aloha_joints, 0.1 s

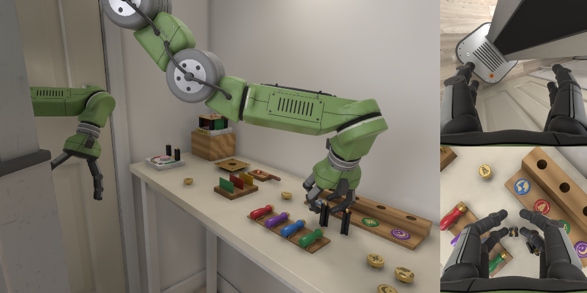R joints 83 13 16 54 63 -106 22, 255 -606 54, 47 14 -87, 28 -96 -1, 19, tips 18 -17 147, 18 18 147, -18 19 147, -18 -18 147. L joints -46 -24 14 96 149 140 135, 115 29 50, -53 2 -85, -65 64 42, 126, tips 18 74 147, 18 -74 147, -18 -74 147, -18 74 147. Torso joints 839. Base. Camera -425 -572 370, 91 31 -27, 32 -95 1
[-0.801, -0.425, 0.247, 1.683, 2.600, 2.437, 2.362, 1.00, 0.018, 0.074, 0.147, 0.018, -0.074, 0.147, -0.018, -0.074, 0.147, -0.018, 0.074, 0.147, 1.444, 0.221, 0.275, 0.938, 1.097, -1.856, 0.392, 0.15, 0.018, -0.017, 0.147, 0.018, 0.018, 0.147, -0.018, 0.019, 0.147, -0.018, -0.018, 0.147, 0.839, 0.000, 0.000, 0.000]

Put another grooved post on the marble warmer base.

[-0.800, -0.426, 0.247, 1.683, 2.599, 2.437, 2.361, 1.00, 0.018, 0.074, 0.147, 0.018, -0.074, 0.147, -0.018, -0.074, 0.147, -0.018, 0.074, 0.147, 1.444, 0.225, 0.266, 0.932, 1.087, -1.837, 0.379, 0.00, 0.018, -0.005, 0.142, 0.018, 0.000, 0.140, -0.018, 0.001, 0.140, -0.018, 0.001, 0.140, 0.839, 0.000, 0.000, 0.000]
